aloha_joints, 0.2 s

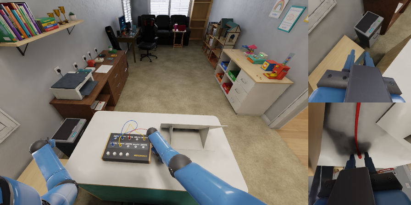R joints -29 37 32 -9 -102 -14, 456 -43 22, -40 -39 -83, 70 -72 0, 30. L joints 54 24 70 2 -49 -30, 468 747 130, 43 56 -71, 51 -80 -32, 30. Torso joints 792. Base. Camera 113 6 887, 73 4 -68, 6 -100 0
[0.947, 0.420, 1.221, 0.027, -0.862, -0.516, 0.32, -0.509, 0.654, 0.551, -0.149, -1.785, -0.249, 0.32, 0.792, 0.000, 0.000, 0.000]

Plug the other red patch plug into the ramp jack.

[0.947, 0.421, 1.221, 0.028, -0.862, -0.517, 0.32, -0.510, 0.646, 0.569, -0.150, -1.791, -0.248, 0.32, 0.792, 0.000, 0.000, 0.000]
